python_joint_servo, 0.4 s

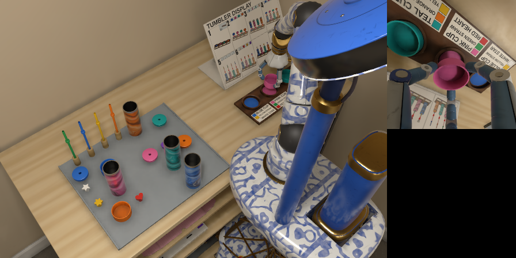R joints 47 35 6 104 -2 43 -134, 402 -303 937, 0 5 -100, -6 100 5, 58, tips 0 -37 147, 32 18 146, -33 18 146. Torso joints 592. Base. Camera -294 674 2084, 48 -38 -79, -64 -77 -2
arm.servo_j([0.827, 0.616, 0.106, 1.807, -0.040, 0.751, -2.339])
arm.gripper.move(0.058)
arm.move_thumb(0.000, -0.037, 0.147)
arm.move_index(0.032, 0.018, 0.146)
arm.move_middle(-0.033, 0.018, 0.146)
torso.move(0.592)
base.move(0.000, 0.000, 0.000)

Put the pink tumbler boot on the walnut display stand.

arm.servo_j([0.822, 0.687, 0.103, 1.812, -0.050, 0.676, -2.331])
arm.gripper.move(0.044)
arm.move_thumb(0.000, -0.033, 0.146)
arm.move_index(0.027, 0.016, 0.145)
arm.move_middle(-0.028, 0.015, 0.145)
